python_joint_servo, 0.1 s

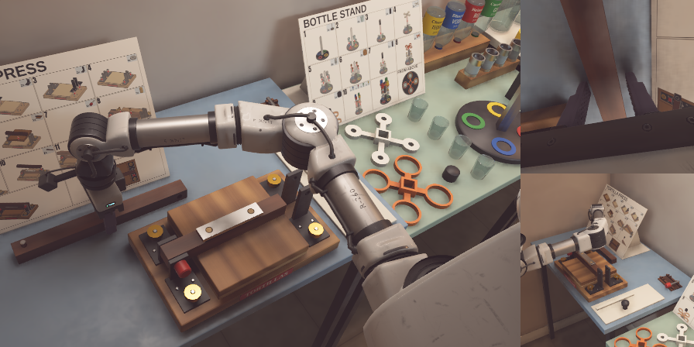R joints 12 97 -99 79 -82 83 -26, 776 271 819, 0 0 -100, 100 4 0, 48. Torso joints 563. Base. Camera 145 398 1666, 53 -41 -74, -50 -86 12
arm.servo_j([0.212, 1.694, -1.724, 1.382, -1.424, 1.444, -0.457])
arm.gripper.move(0.048)
torso.move(0.563)
base.move(0.000, 0.000, 0.000)

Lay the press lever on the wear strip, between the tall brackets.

arm.gripper.move(0.008)
